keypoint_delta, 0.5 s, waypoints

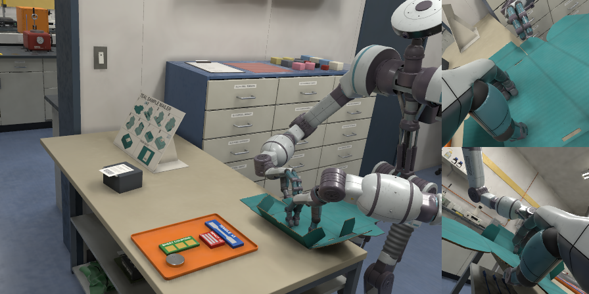R 364 732 1541, 29 58 -76, 21 -81 -54, 55, tips 21 20 153, 29 96 155, 6 96 154. L 358 736 1303, 0 100 0, 50 1 -87, 63, tips 22 -17 153, 30 -99 155, 6 -100 155. Base. Camera 759, 3 33 94, 100 -9 0

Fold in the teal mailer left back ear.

R501447468514496502517503509t500500500i501500500m500500500 L501513500493500515508500488t503495500i500500500m500501500 B500500500
